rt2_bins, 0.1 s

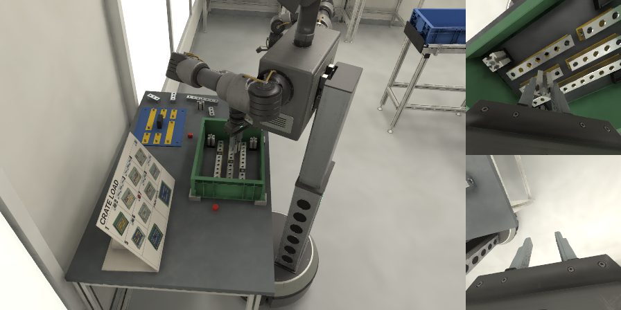R 332 -570 110, 0 0 -100, 38 -93 0, 46. L 248 46 98, 0 1 -100, 32 95 1, 29. Base. Camera -211 1092 1096, 30 -66 -68, -89 -45 5

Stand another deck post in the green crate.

0 129 128 128 128 128 128 148 128 129 128 128 128 128 255 125 128 138
